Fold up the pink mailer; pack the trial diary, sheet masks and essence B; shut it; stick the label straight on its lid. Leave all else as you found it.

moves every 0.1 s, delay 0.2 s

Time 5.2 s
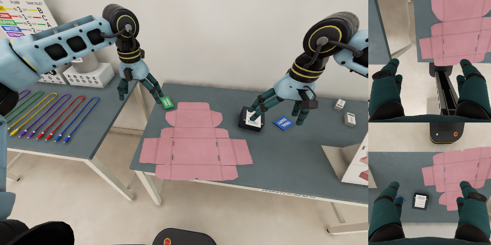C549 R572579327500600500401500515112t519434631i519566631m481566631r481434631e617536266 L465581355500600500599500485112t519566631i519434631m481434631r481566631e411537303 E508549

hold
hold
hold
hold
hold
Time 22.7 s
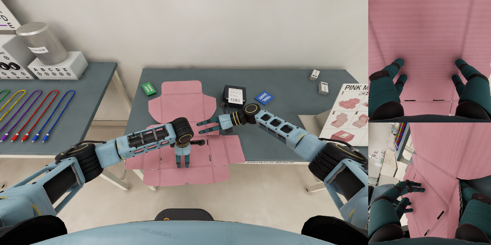C555 R528648347414551503543568559094t519448631i519558630m481554631r481448631e597589280 L501660321500600502502502400098t519557631i519443631m481444631r481556631e431596288 E500555

R499509490524494495500i500486502
R499508490524496495500i500485502
R498508489525496495500i500485502
R498508489525496496500i500484502m500503500
R497508488525496496500i500483503m500504500
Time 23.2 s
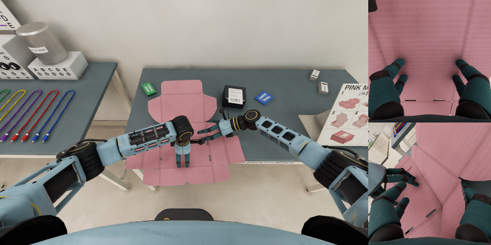C555 R528651345416554512541546579093t519448631i519557630m481548631r481448631e601590273 L500660321500600501502501400098t519557631i519444631m481445631r481557631e432596288 E500555

R497508488524496496500
R496509488524496496500i500482503
R496510488524496496500i500481503e505507482
R495511489523496496500i500481502
R495513491520497497500i500481502
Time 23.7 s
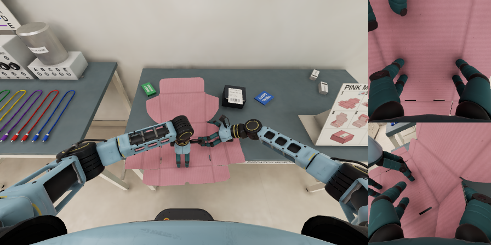C554 R528654342419552527539512591091t519448631i519555630m481551631r481448631e605592266 L500660321500600501502501400098t519557631i519444631m481445631r481557631e431596289 E500555

R496514493516497498500
R496512495510498499500i500482502
R497511496
Ri500486501
Ri500487501
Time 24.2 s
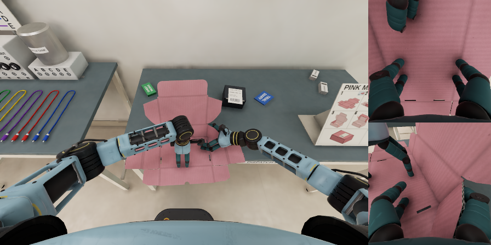C554 R528656341419547535538496592085t519448631i519549632m481551631r481448631e604596262 L500660322500600500502500400098t519557631i519443631m481444631r481556631e432596289 E500555

Ri500488501
Ri500489501
Ri500490501 L498509498500500499500m500499500
L496495490502499498500t500501500m500498500r500502500
Ri500491501 L493480480506497497500t500502500i500498500m500497500r500503500
Ri500492501r500501501 L488477466512494495500t500503500i500498500m500497500r500505500
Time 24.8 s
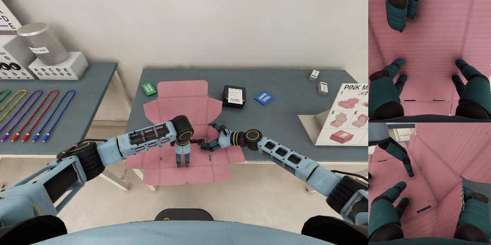C554 R528656341419547535538496593084t519448631i519548632m481551631r481447631e604596262 L500660321500600500502500400099t519557631i519442631m481443631r481555631e431596289 E500555

Ri500494501 L485480456517491493500
Rr500503502 L483489448520490492500
R497510495505499497500i500495501 L483495445521489491500
Ri500495501r500503502 L484497444522489491500e464508461
Ri500495500 L484498444521488491500e469507460
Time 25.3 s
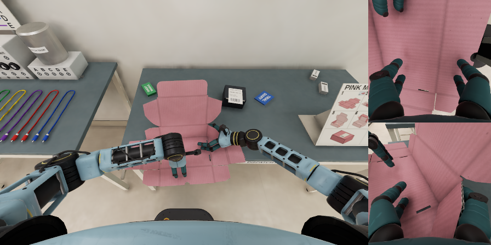C555 R528656340419547534537497593085t519448631i519549632m481551631r481447631e604595261 L495654303508597524514523404104t519560631i519440631m481440631r481560631e416599279 E500555

R497511496i500496500 L485501448522488491500e476507461
L487506455522488492500
L489514467522488494500
Ri500496501r500502501 L491522478522487496500
L492529487522487498500
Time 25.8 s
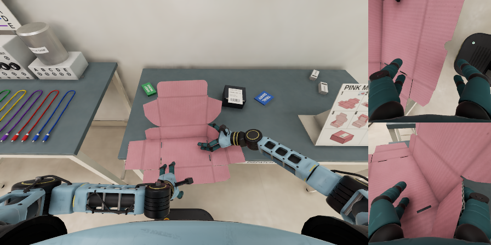C554 R528656341419547534537497593086t519448631i519550631m481551631r481448631e604596262 L490655288512586550531544416104t519560631i519440631m481440631r481560631e407603264 E500555

Ri500497501 L494530490522487498500
L496523493516491499500
Ri500496500 L498513496510495499500
Ri500496500
hold
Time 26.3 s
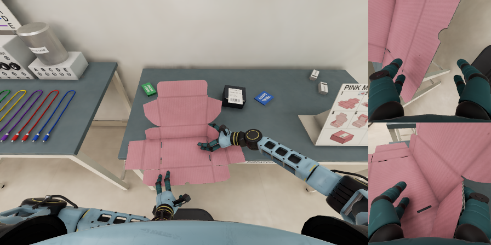C554 R528656341419547534537497593088t519448631i519552632m481551631r481448631e604596262 L487664284505571571544562435104t519560631i519440631m481440631r481560631e411608256 E500555

Rr500501500
hold
Ri500497500
hold
Rr500501501 L500501501
L500501502
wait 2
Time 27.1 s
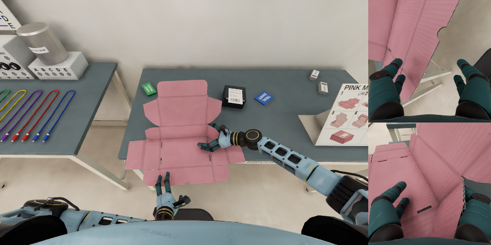C554 R528656340419547534537497593088t519448631i519552631m481551631r481448631e604596262 L487665284505570571544563436104t519560631i519440631m481440631r481560631e411608255 E500555

Ri500497501r500500502
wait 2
Lt500485500i500508501m500508501r500492501
hold
Lt500487500i500508501m500508501
Li500507500m500507500r500494500
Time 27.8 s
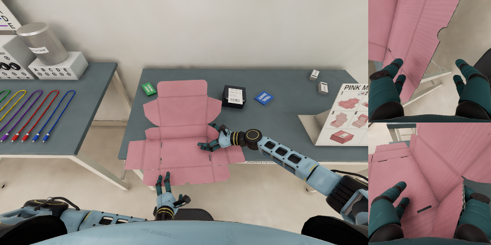C554 R528656340418547534537497593088t519448631i519552631m481551631r481449631e604595262 L487665285505570571544563436088t519549631i519445632m481445632r481555632e411608255 E500555

Rr500499501 Li500506499m500506499r500494499
Li500505499m500506499r500494499
Li500505499m500505499r500494499
hold
Rr500499500
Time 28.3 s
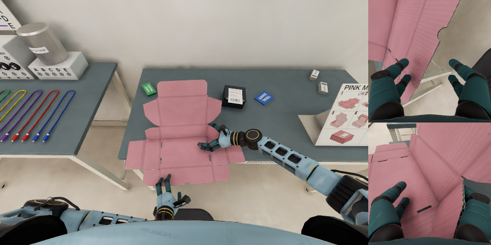C554 R528656340418547534537497593088t519448631i519552631m481551631r481448632e604595262 L487665285505570571544563436074t519544631i519455631m481455631r481545631e411608255 E500555

R497511497
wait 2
L499494512502499501500e501499507
L498487523503498501500e501498512
L499479532504498501500e501496515
L499475534504498501500e499495515
L501470530500500500500e496493515
